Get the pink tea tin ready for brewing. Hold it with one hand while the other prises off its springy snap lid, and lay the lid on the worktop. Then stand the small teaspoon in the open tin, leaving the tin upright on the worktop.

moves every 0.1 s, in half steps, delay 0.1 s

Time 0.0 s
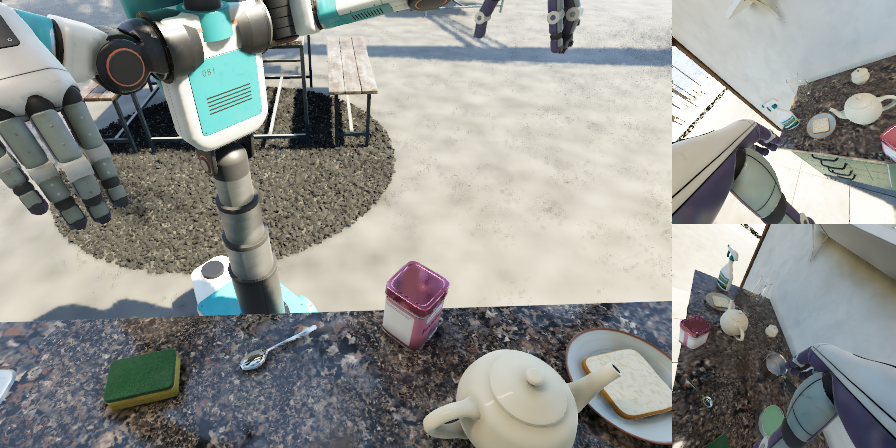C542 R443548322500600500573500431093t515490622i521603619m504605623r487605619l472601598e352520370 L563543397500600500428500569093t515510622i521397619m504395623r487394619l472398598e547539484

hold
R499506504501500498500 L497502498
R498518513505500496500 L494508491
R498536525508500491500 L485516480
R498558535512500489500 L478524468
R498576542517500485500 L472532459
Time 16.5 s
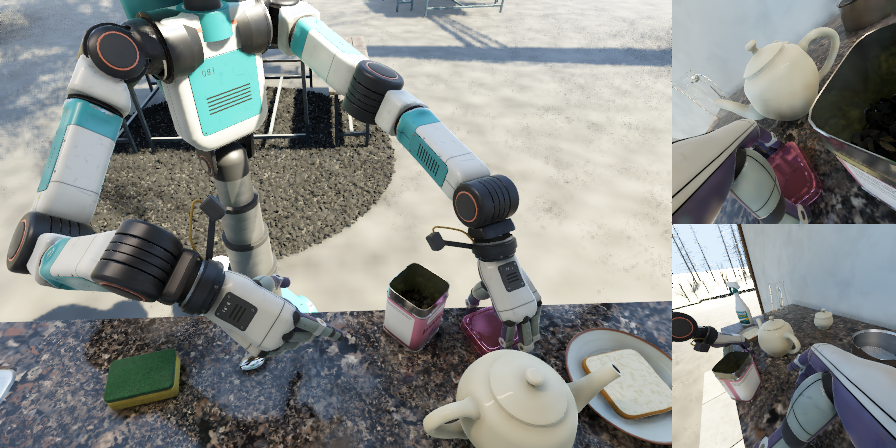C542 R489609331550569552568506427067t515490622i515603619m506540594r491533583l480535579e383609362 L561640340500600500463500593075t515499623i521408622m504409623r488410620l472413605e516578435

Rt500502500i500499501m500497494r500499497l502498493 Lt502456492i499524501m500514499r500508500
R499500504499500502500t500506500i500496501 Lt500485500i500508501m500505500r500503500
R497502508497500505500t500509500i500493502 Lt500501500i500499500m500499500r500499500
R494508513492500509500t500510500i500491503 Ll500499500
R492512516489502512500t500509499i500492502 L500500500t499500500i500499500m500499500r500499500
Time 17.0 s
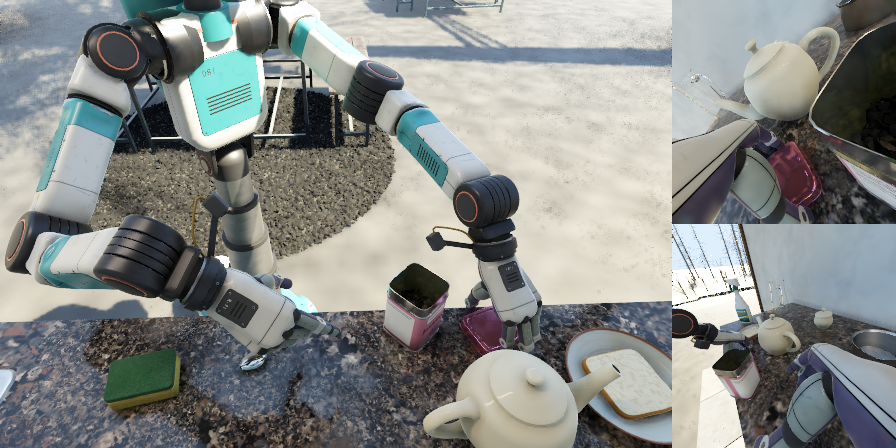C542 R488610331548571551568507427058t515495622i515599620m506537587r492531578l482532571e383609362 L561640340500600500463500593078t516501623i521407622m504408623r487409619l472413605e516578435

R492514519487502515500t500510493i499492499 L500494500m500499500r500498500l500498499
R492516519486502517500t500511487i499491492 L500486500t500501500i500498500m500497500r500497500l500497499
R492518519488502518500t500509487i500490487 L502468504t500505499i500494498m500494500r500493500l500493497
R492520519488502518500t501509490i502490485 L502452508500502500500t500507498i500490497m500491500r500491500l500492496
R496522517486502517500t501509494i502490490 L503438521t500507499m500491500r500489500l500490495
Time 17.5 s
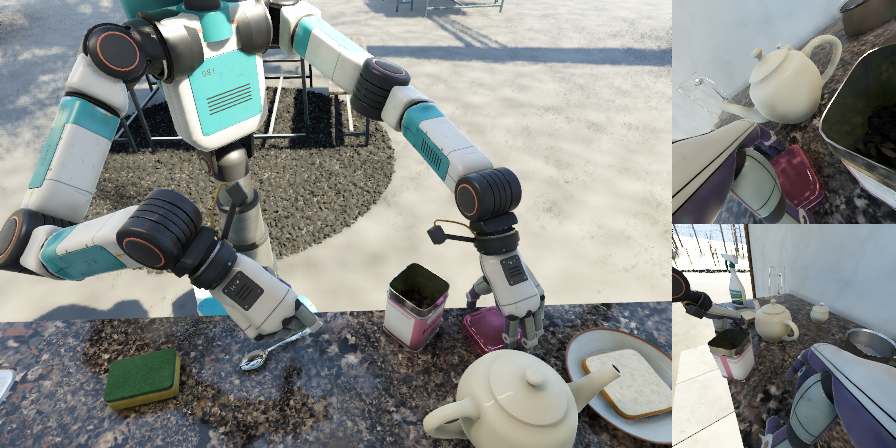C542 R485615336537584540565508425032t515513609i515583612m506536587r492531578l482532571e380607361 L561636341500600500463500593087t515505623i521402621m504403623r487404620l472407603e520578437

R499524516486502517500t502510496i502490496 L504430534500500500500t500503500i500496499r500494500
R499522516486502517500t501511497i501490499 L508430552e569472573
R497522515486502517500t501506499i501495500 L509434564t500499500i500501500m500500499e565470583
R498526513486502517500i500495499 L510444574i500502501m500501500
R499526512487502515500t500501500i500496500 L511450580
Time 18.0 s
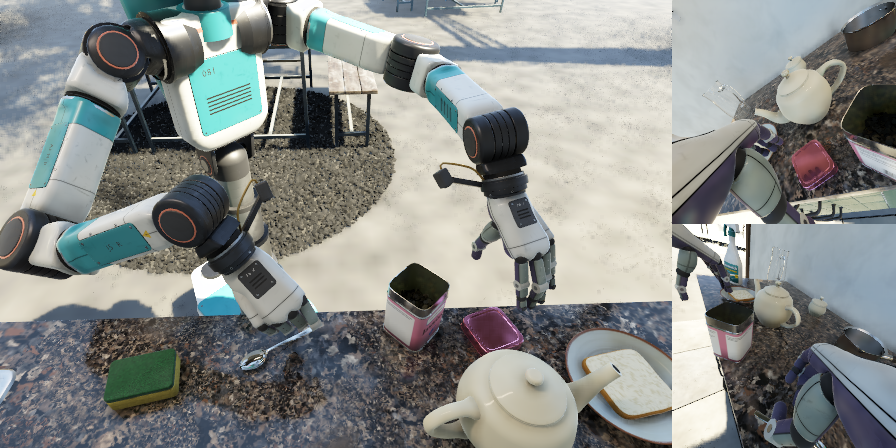C542 R484623340523593528562508422012t517526604i518570606m506536587r492531578l482532571e382607361 L563617354501600500463500593093t515509622i521397619m504396623r487396620l472399599e537571455

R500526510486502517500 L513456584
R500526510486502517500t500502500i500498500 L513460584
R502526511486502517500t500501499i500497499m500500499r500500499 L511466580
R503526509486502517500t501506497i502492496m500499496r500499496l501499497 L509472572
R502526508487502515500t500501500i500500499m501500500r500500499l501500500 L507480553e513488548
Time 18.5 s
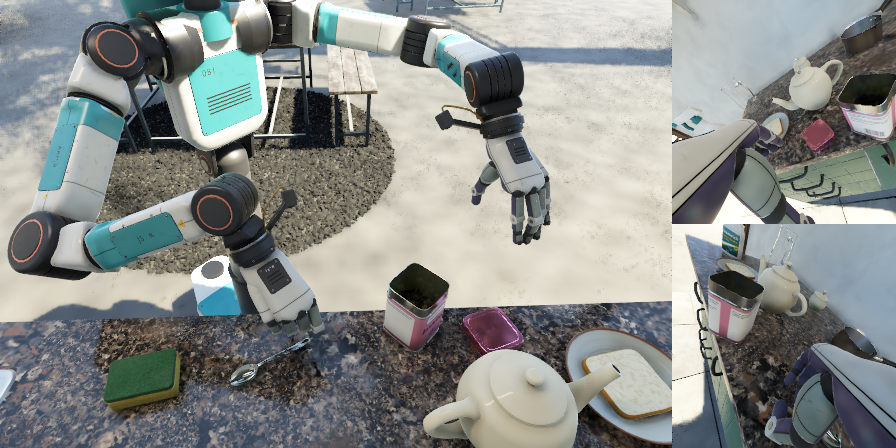C542 R484631342507599515559507420008t517528604i518566605m506536586r492531578l482532570e387608361 L566607376501600500463501593093t515509622i521398620m504397623r487396620l472399599e548568479

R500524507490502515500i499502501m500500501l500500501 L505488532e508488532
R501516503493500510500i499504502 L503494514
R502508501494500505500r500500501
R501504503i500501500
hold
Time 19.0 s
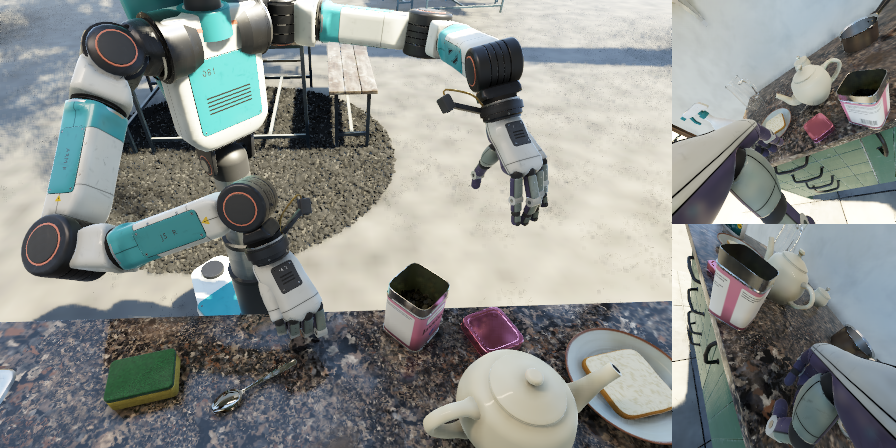C542 R484635343497600507558507419007t517529604i518566605m506536586r492531578l481532571e391610361 L568605383500600500463500593093t515509622i521398620m504397623r487396620l472399599e550566487

hold
hold
R494500491
R489500480
R480502465
R473506450
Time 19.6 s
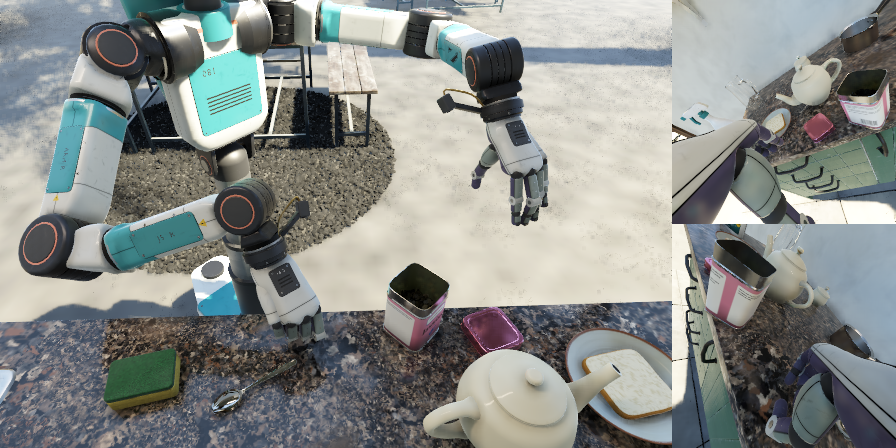C542 R483636341498600507558507419007t517529604i518566605m506536586r492531578l481532571e390609361 L568605382500600500463500593093t515509622i521398620m504397623r487396620l472399599e550566486

R469514445
R469520445
R476528457
R483530472
R492526487500502500500
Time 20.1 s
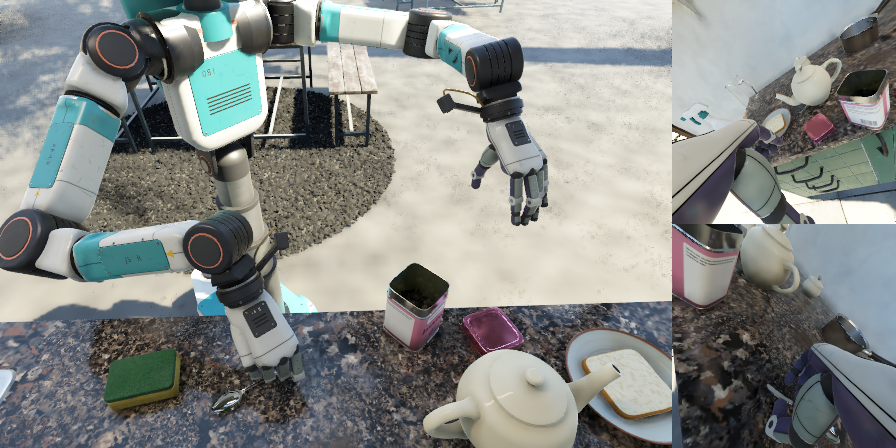C542 R476641327497600507558507419007t517529604i518566605m506536586r492531578l481532571e382607360 L567605382500600500463500593093t515509622i521398620m504397623r487396620l472399599e550566486

R498518496
R500512500
R499508502
hold
Ri499502502
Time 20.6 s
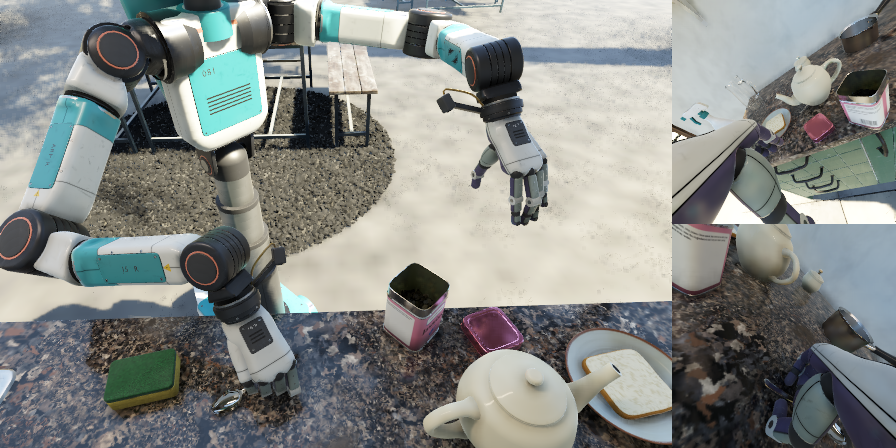C542 R475645325498600506557506418007t517529604i518565604m506536586r492531578l481532571e381608361 L567605383500600500463500593093t515509622i521398620m504397623r487396620l472399599e550566486

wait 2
Rt500503500i500498501
Rt500505500i500497501
Ri500496501
Rt500504500i500496501
Ri500496500
Rt500502500i500496500
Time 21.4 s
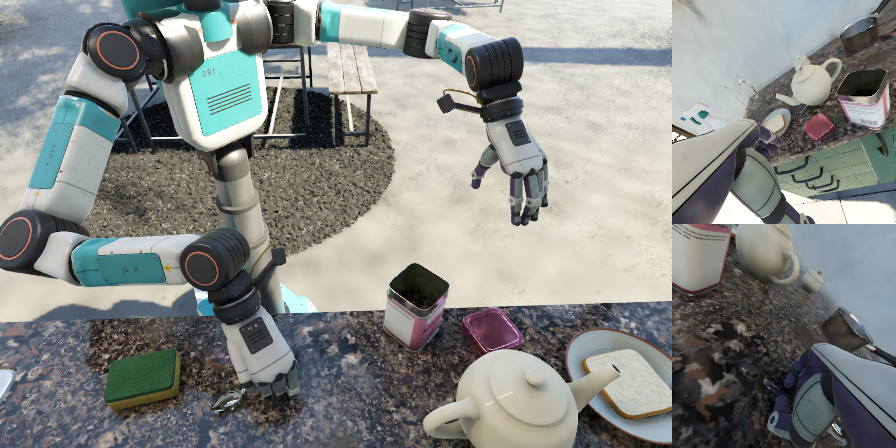C542 R475645325498600506557506418000t517533604i518562604m506536586r492531578l481532571e381608361 L568605382500600500463500593093t515509622i521398620m504397623r487396620l472399599e550566486

Rt500502500i500496500
Rt500503500i500496500
Rt500503500i500496500
Ri500500501
Rt501501498i501498498m500500499r500500498l501500499
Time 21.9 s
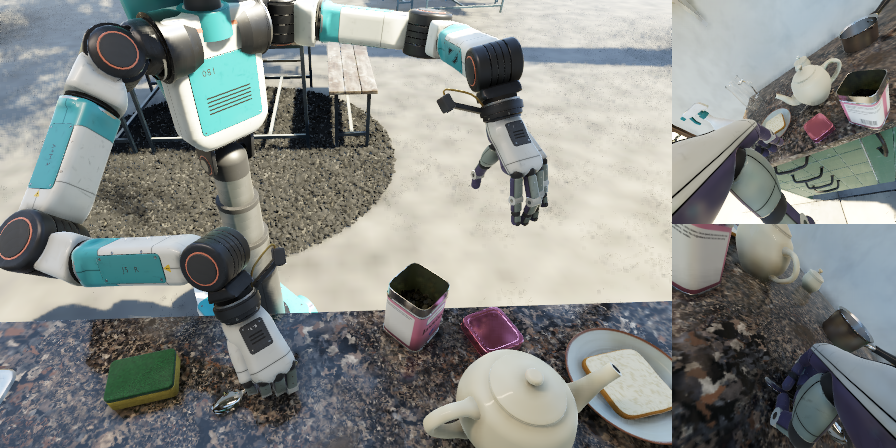C542 R475645325498600506557507418000t517537604i519556603m506536586r492531578l481532571e381608361 L568605382500600500463500593093t515509622i521398620m504397623r487396620l472399599e550566486

Rt501502497i501497497m500498496r500499496l502499496
Ri501496498
R501500503t500503499m500498496r500499496l502499496
R501494503m501498496r500499496l502499496
R501490503m501499496r500499496l501499496
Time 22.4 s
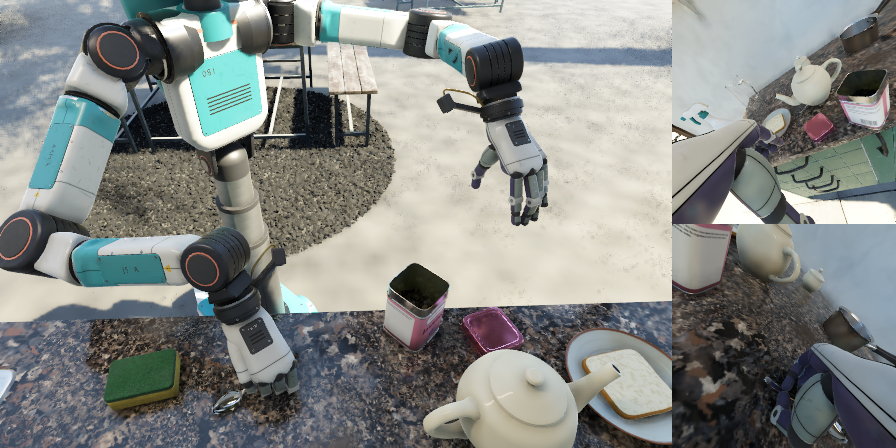C542 R475645325498600507557507418000t518538603i520555602m506534583r492531575l483531567e381608361 L567605382500600500463500593093t515509622i521398620m504397623r487396620l472399599e550566486

R500482500m500499496r500499496l501500497
R500476500t500501500m500500497r500499496
R500468500l500501499
R500458500r500500498l500501501
R497450501t500502499
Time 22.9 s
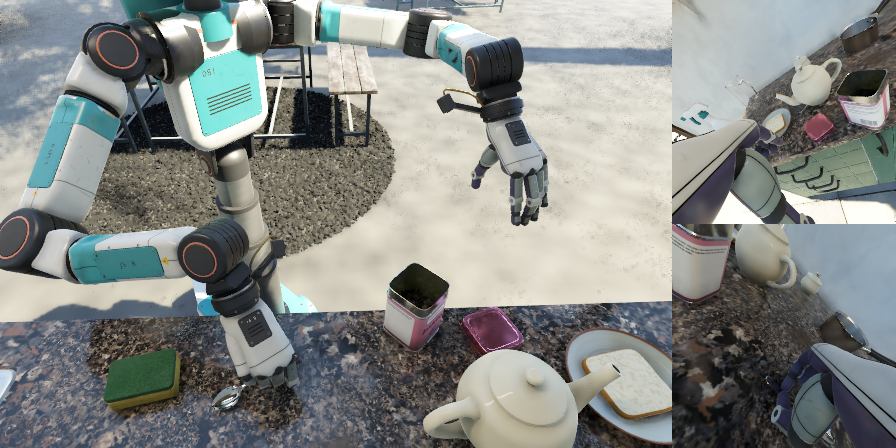C542 R475640325498600507557507418000t518539604i520554603m507533577r492529570l483530562e382606360 L568605382500600500463500593093t515509622i521398620m504397623r487396620l472399599e550566486

R499446502
R500454500
R500468500
R499482502m500501501r499500499
hold
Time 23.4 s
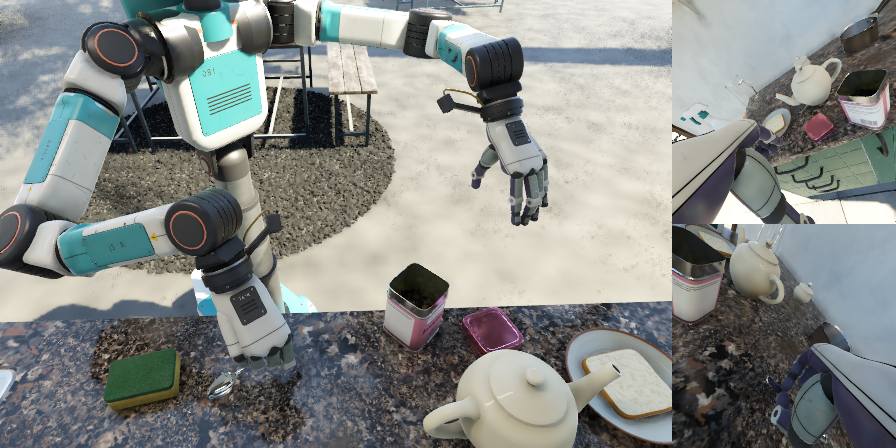C542 R475628325497600507557507418000t518538604i520554602m507533577r492529570l483531562e383602357 L568605382500600500463500593093t515509622i521398620m504397623r487396620l472399599e550566486

R500498500
hold
hold
R503486502502498497500
R507468504504498493500
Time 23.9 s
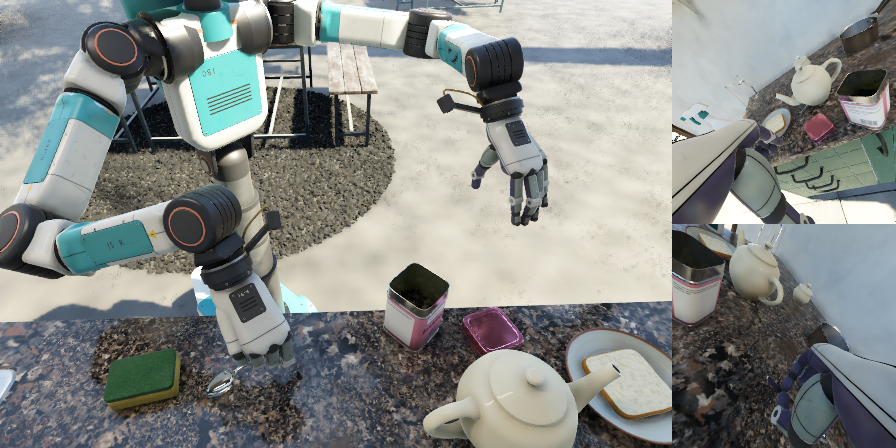C542 R475627325498600507557507418000t518538604i520554602m507534578r491529570l483531562e384602357 L568605382500600500463500593093t515509622i521398620m504397623r487396620l472399599e550566486

R513446509510498490500
R523430513514496483500e515482488
R534418518517496478500e523482487
R541416521519496476500
R551420525520494475500
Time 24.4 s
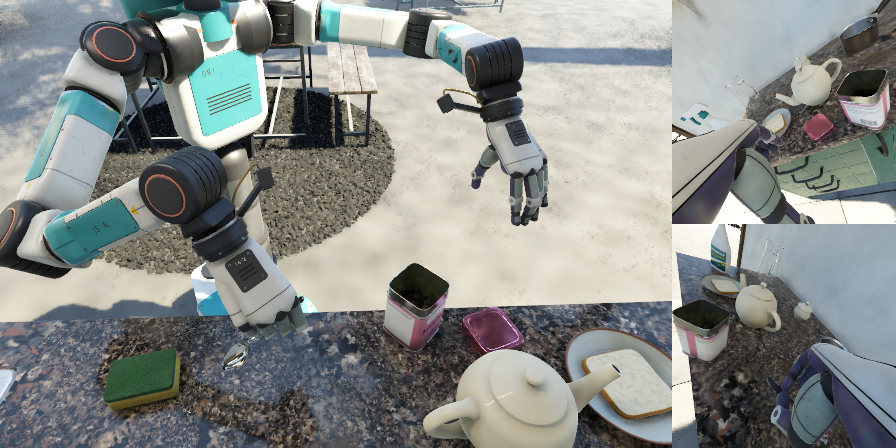C542 R482609329513597519561508421000t518538604i520554602m507534578r491529570l483531562e387599355 L567605382500600500463500593093t515509622i521398620m504397623r487396620l472399599e550566486

R556426528521494473500
R559436530521494473500
R562444530521494473500
R565450529522496474500
R565458529522496474500
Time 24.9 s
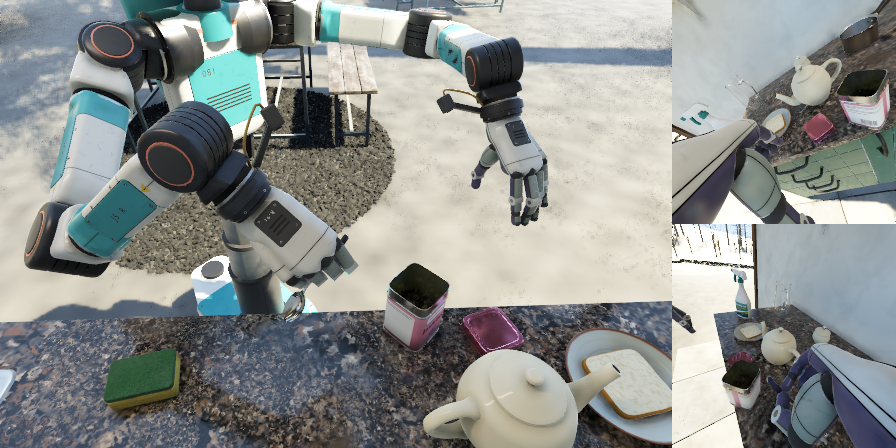C542 R499590338534585539567507426000t518538604i520554602m507534578r491529570l483531562e401598354 L567605382500600500463500593093t515509622i521398620m504397623r487396620l472399599e550566486

R563464528522494471500
R563472528522494471500
R562480525521496473500
R562488525521496473500
R562498525521494473500
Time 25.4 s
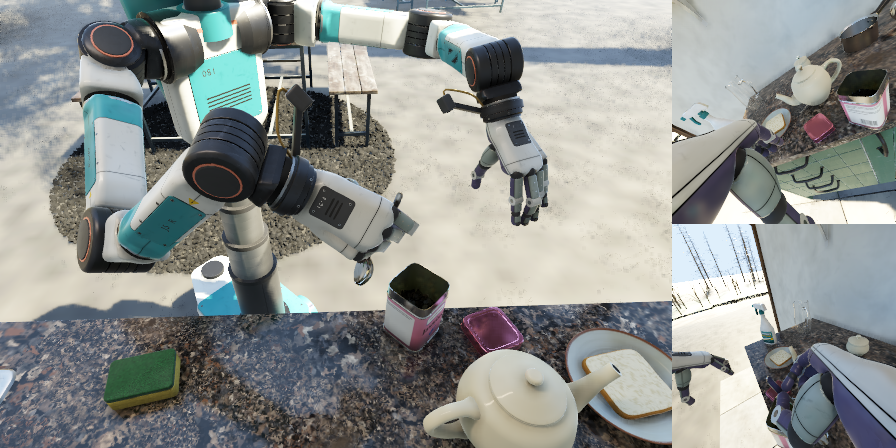C542 R518581346551564557572503431000t518538604i520554602m507534578r491529570l483531562e415603358 L568605382500600500463500593093t515509622i521398620m504397623r487396620l472399599e550566486

R561506524520496475500
R556518521515498478500
R549530521511498483500
R535528516507498490500t501503498
R520522509m500499499
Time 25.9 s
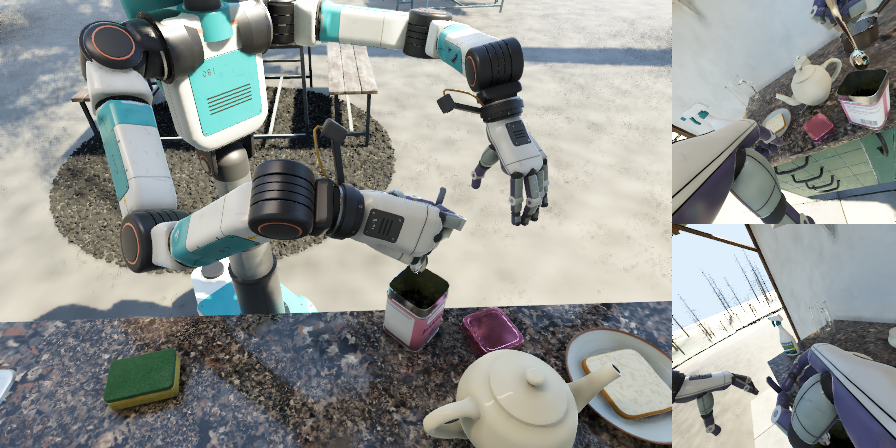C542 R534585352559543568576499435000t518538604i520554602m507534578r491529570l483531562e425611366 L568605382500600500463500593093t515509622i521398620m504397623r487396620l472399599e550566486

R509510504r500500498
hold
hold
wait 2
R498506499
R499512502
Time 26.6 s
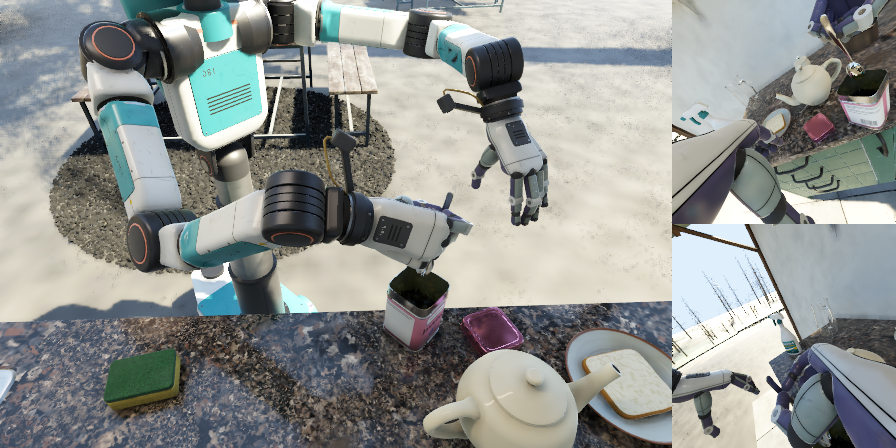C542 R536587353560543568576499434000t518538604i520554602m507533577r492529570l483531562e426612368 L568605382500600500463500593093t515509622i521398620m504397623r487396620l472399599e550566486

R499524502501500498500
R499534502
R500540500
R499542502502500501500
R499542502
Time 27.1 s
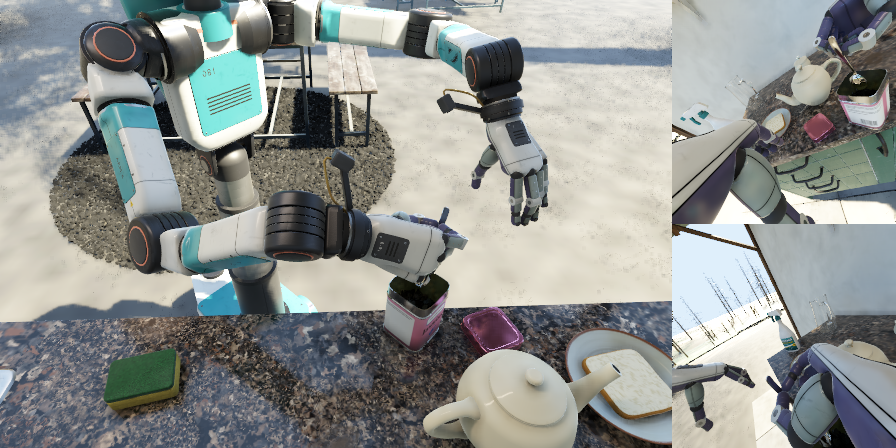C542 R536595353560542568576499434000t518538604i520554602m507533577r492529570l483531562e424616371 L568605382500600500463500593093t515509622i521398620m504397623r487396620l472399599e550566486

R499538502
R499532502
R499526502
R499522502
R500516500
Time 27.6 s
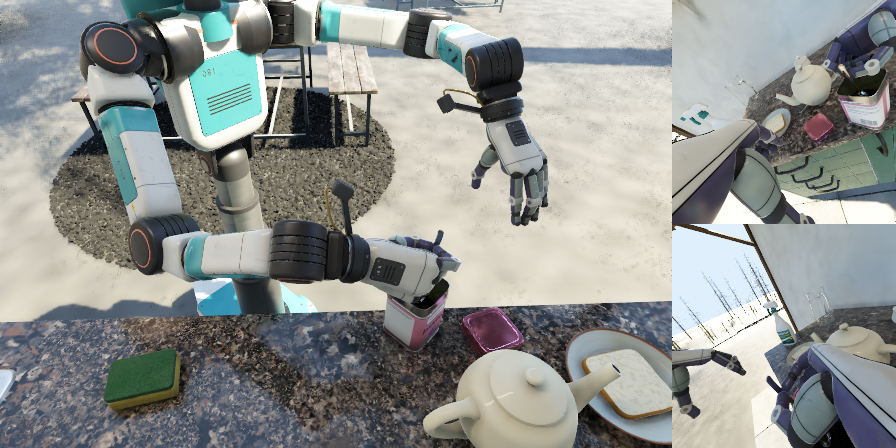C542 R536605353560542568576499434000t518538604i520554602m507533577r492529570l483531562e422619373 L568605382500600500463500593093t515509622i521398620m504397623r487396620l472399599e550566486

R500510500
R500508500
hold
hold
hold
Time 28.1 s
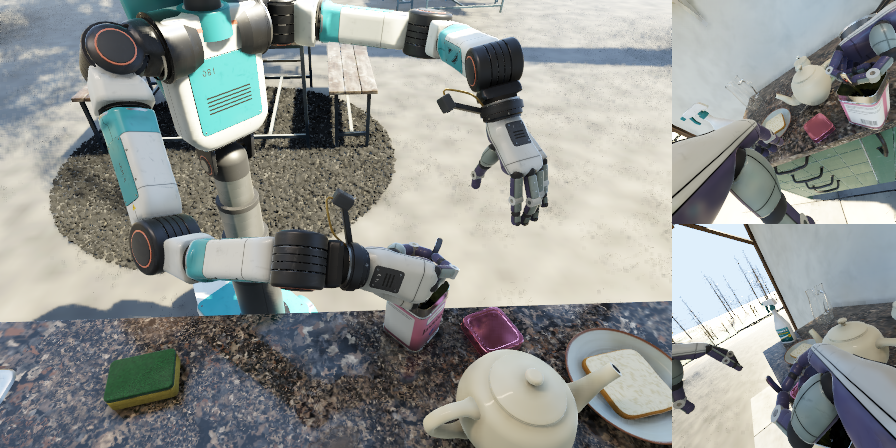C542 R536608353560542568576499434000t518539604i520554602m507533577r492529570l483531562e422620374 L568605382500600500463500593093t515509622i521398620m504397623r487396620l472399599e550566486

hold
Rt500502499r500500499
R497498501t500501500i500499500r500500499l501500500
Rt500499500i500501500r499500500l499500500
Rr499500500l500500501
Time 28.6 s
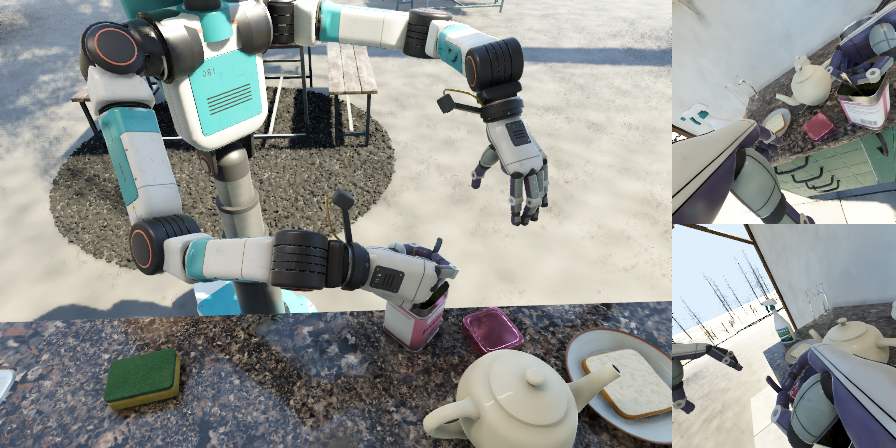C542 R536608353560542568576499434000t518539604i520554602m507533577r492529570l483531562e422620374 L568605382500600500463500593093t515509622i521398620m504397623r487396620l472399599e550566486

Rt500498500i500502500r500500499l500500501
Rt500497500i500503501m500500502r500500501l501500502
Rt500494500i499507502m500502505r500501503l501500504
Rt500492501i498509502m499502507l500500505
Rt499490501i498511502m499502507r500501503l500500504
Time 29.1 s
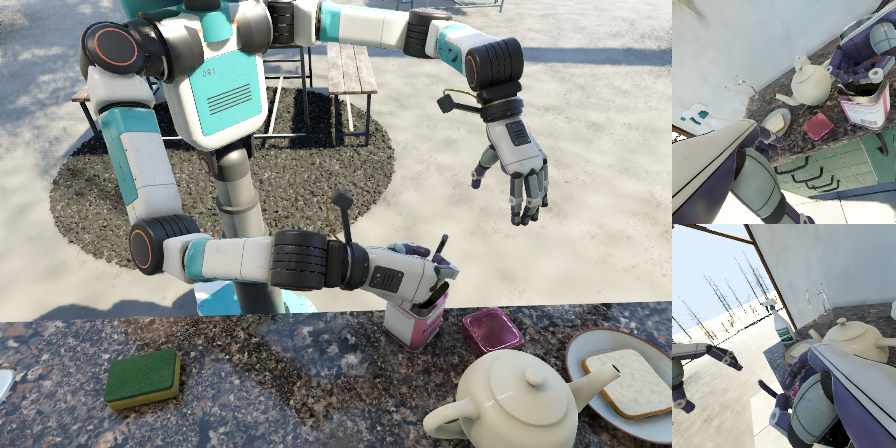C542 R536608353560542568576499434000t518535604i520558603m507533579r491530572l482531564e422620374 L568605382500600500463500593093t515509622i521398620m504397623r487396620l472399599e550566486

Rt499489502i498511501m500502505r500501503l500501503
Rt498489503i498511500r500501503
Rt498489503i498511500m500501501l501501502
Ri498509501l500501502
Rt499496500r500500501l500501502
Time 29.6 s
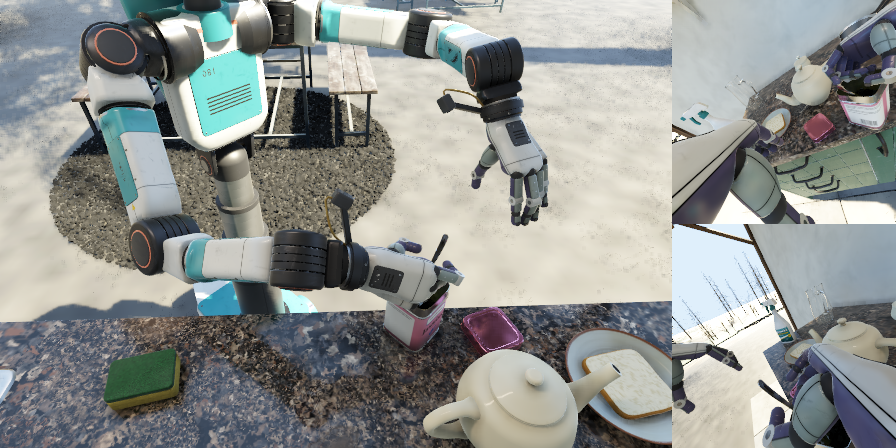C542 R536608353560542568576499434022t516519607i517575605m507536586r491531577l482531568e422620374 L568605382500600500463500593093t515509622i521398620m504397623r487396620l472399599e550566486

Rt500499499l500501502
hold
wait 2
R500498500
hold
R499496502
